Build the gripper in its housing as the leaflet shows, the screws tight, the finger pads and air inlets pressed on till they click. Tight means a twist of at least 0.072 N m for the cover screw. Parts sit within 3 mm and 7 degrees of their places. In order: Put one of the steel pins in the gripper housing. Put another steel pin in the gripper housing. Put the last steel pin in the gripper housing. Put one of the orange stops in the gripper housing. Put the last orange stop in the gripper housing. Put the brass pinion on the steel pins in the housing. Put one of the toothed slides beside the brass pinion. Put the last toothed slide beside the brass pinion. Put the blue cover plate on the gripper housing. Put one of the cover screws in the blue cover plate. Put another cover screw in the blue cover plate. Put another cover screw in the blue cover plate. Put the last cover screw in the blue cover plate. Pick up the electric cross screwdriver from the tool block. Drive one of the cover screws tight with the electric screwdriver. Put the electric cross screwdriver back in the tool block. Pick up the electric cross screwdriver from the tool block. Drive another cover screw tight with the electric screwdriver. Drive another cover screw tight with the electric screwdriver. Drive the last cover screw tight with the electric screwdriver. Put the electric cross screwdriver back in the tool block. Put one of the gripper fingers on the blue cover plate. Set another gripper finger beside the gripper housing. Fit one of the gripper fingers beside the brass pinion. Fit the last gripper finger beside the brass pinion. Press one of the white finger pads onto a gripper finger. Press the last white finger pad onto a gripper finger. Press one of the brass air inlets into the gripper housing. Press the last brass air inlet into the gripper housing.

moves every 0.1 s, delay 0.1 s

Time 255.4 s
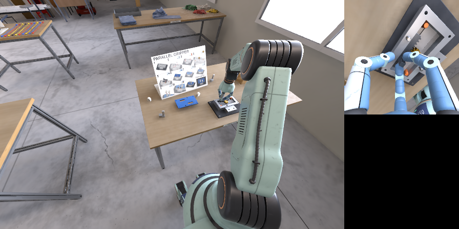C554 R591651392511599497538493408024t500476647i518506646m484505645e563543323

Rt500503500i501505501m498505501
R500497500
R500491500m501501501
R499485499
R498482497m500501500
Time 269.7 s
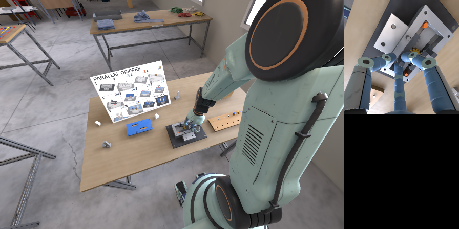C554 R528651335488599499460496591017t500477647i514502646m488500645e540515290

Rt500470500i530522500m469523501
Rt500464500i533522501m467523501
Rt500462500i533521501m467521501
Rt500477500i524515500m476515500
Rt500490499m481512499
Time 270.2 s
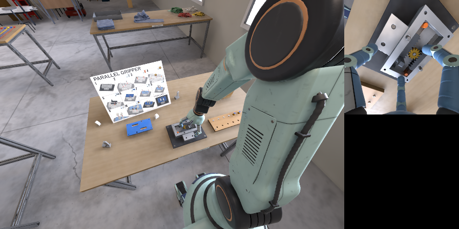C554 R528651335488599499460496591104t500435648i551529648m451527647e540515290

Rm493505499
hold
Rm501500500
hold
hold
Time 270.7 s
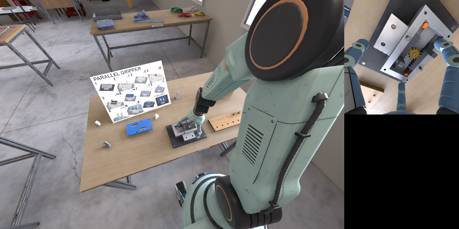C554 R528651335488599499460496591134t500425647i565537647m434538647e540515290

hold
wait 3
R500496500
R500489500
R498484500500498500500
R494484500500496500500
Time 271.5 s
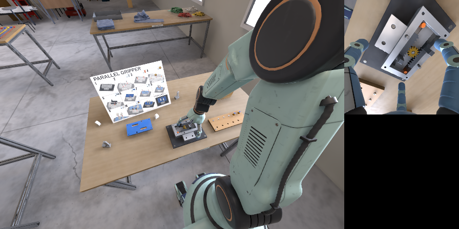C554 R528648335488599499459496591134t500425647i565537647m435538647e540514288

R488487501500494500500
R483492501500490499500
R479495502500488499500
R478497501500488499500
R478498502500488499500
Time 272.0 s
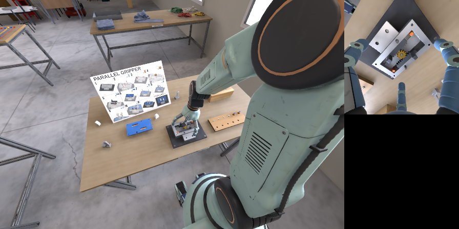C554 R518642336490599497443496582134t500425647i565537647m435538647e538513284

R478498502500488500500
R478499501500488500500
R478499501501488499500
R478499502501488499500
R478500502500487500500
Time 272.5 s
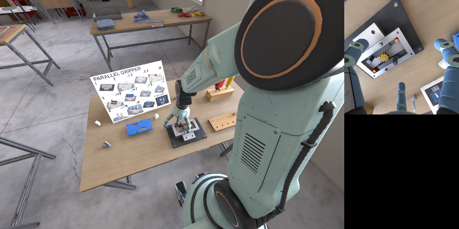C554 R507642337492600496427497568134t500425647i565537647m435538647e535514286

R479500501500487500500
R479500501501488500500
R478500502501488500500
R478500501501488499500
R479500501501488499500
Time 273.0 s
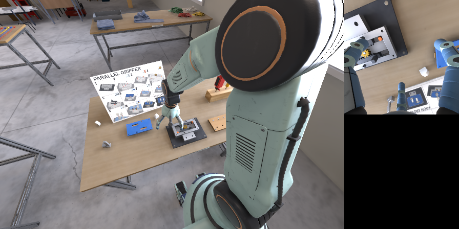C554 R494642338495600496412498547134t500425647i565537647m435538647e528517289

R478500502501488500500
R478501501500488500500
R479501501501488500500
R479501502501488500500
R478501501501488500500
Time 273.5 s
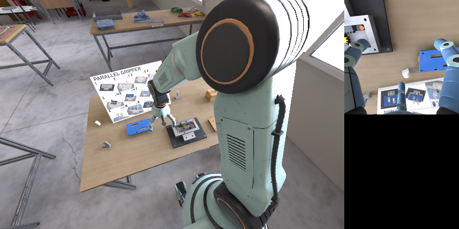C554 R483642339497600496404498527134t500425647i565537647m435538647e524519290

R478501502501488500500
R479502501501488500500
R479502501501488500500
R479502502501488500500
R478502502501488500500
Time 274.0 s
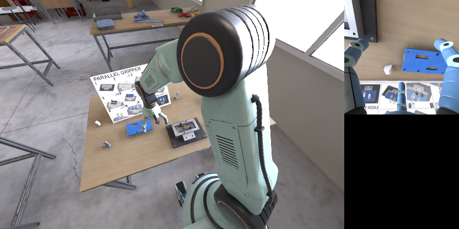C554 R470643340499600497400499501134t500425647i565537647m435538647e516523293

R478503501501488500500
R478503501501488500500
R479504501501488500500
R479505501502488500500
R479506502502488500500
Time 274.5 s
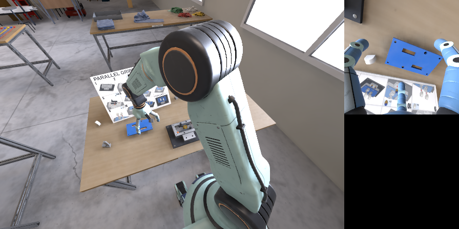C554 R459645341500600499402500480134t500425647i565537647m435538647e510527295

R483508501501490501500
R490511500500494501500
R496509500
R499504500
hold
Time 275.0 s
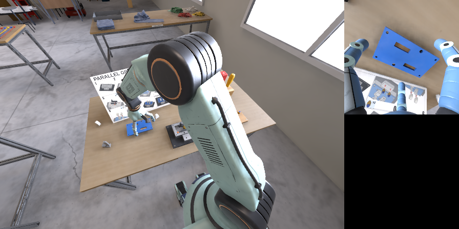C554 R453649341499600500405499468134t500425647i565537647m435538647e504532297

hold
R501503503
R502507506501500499500
R501514504
R500519501
R500517500
